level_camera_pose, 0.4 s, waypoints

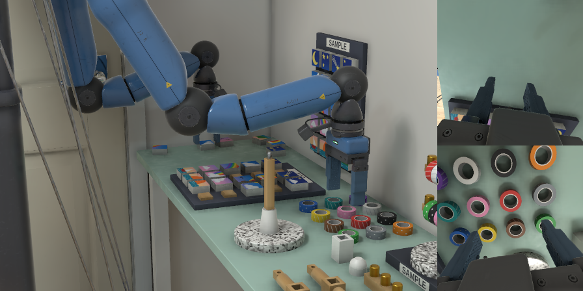R 254 491 1424, 0 100 0, 32 0 -95, 94. L -39 494 1887, 0 100 -1, 96 0 30, 46. Base. Camera 568, 0 26 96, 100 1 0
R563623606500600500532500405094 L490624722500600499596500530046 B500500500

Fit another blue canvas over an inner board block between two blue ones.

R564623606 L488628763500600500596500529046
